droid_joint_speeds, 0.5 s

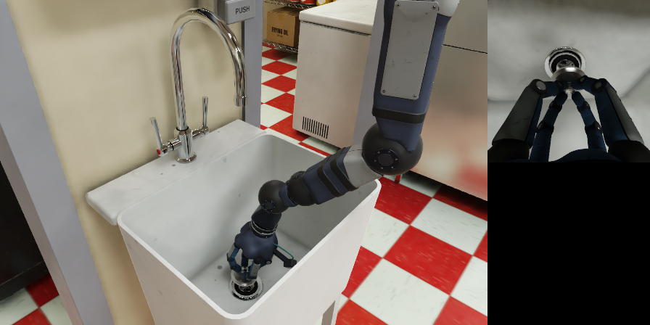R joints -22 -11 66 -4 -41 -33, 210 106 620, 21 15 -97, 50 83 24, 15, tips 0 -14 147, 16 0 147, 0 18 147, -14 0 146. Torso joints 453. Base. Camera -285 503 1364, 65 -52 -56, -63 -78 -1

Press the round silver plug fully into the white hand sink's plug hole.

[0.02, 0.07, -0.23, 0.00, 0.15, -0.03, 0.99, 0.000, 0.000, 0.000, -0.004, -0.003, -0.004, 0.000, 0.000, 0.000, 0.000, 0.000, 0.000, 0.000, 0.000, 0.000, 0.000]
